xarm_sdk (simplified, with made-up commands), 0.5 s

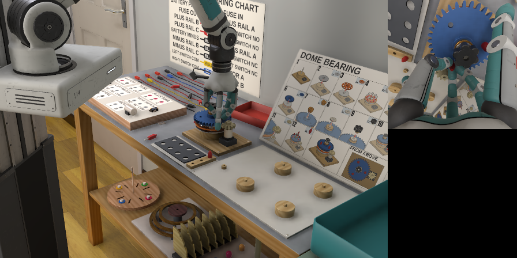R 398 425 87, 0 0 -100, 90 43 0, 7, tips 0 -12 146, 99 -32 141, 7 9 146, -7 9 146, -97 -31 142. Base. Camera 686 -938 682, -24 87 -42, 96 27 0
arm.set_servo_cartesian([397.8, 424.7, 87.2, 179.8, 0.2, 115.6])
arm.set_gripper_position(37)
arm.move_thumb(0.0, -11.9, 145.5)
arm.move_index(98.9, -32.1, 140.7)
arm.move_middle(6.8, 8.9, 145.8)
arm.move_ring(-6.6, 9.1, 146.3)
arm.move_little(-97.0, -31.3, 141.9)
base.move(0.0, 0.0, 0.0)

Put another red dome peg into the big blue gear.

arm.set_servo_cartesian([397.0, 424.0, 75.0, 179.9, 0.2, 115.6])
arm.set_gripper_position(35)
arm.move_thumb(0.0, 11.5, 128.8)
arm.move_index(93.7, -30.6, 143.6)
arm.move_middle(-6.0, -8.8, 131.1)
arm.move_ring(7.1, -9.6, 130.8)
arm.move_little(-100.4, -32.6, 139.9)
